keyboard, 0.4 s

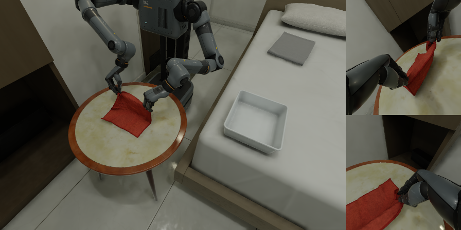R -276 622 678, 21 87 -44, -98 21 -5, 0, tips 16 38 124, 24 51 125, 6 50 125, -13 48 121. L -96 620 575, -23 97 -1, 87 21 44, 0, tips 15 -42 124, 24 -49 124, 6 -51 125, -13 -47 121. Camera 1285, 3 77 64, 100 -3 0

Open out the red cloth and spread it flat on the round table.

R> d26 f48 w45 k5 j3 L> d26 f51 w46
